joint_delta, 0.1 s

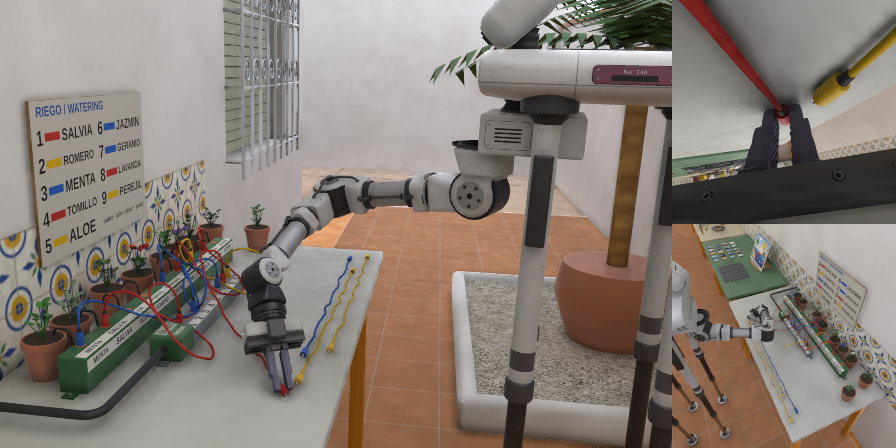R joints 16 84 -108 103 119 -44 120, 529 403 16, -44 55 -71, -79 -62 1, 12. Torso joints 650. Base. Camera 89 1435 592, 31 -92 -23, -95 -32 2

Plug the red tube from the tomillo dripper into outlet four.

R500519533497520446482488
